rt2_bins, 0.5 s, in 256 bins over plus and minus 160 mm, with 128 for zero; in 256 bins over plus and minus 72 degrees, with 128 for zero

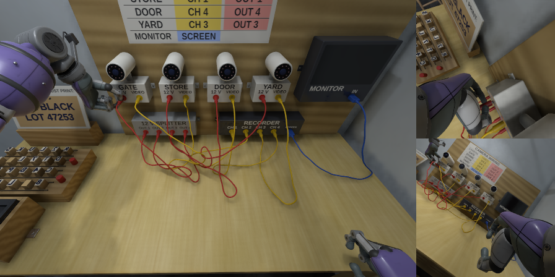R 284 -299 82, 57 5 -82, 82 7 57, 12, tips 17 28 107, 17 67 108, 6 43 74, -10 40 66. L 679 279 214, 26 -80 -54, -7 -57 82, 0, tips 17 -36 106, 18 -56 109, 6 -45 63, -10 -43 56. Base. Head 0 43. Camera 177 0 515, 74 0 -68, 0 -100 0

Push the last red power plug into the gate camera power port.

0 128 128 128 128 128 128 222 128 128 128 128 128 128 128 128 128 128 128 128 135 129 129 128 128 128 255 128 128 128 128 128 128 128 128 128 128 128 128 128 128 128 128 128
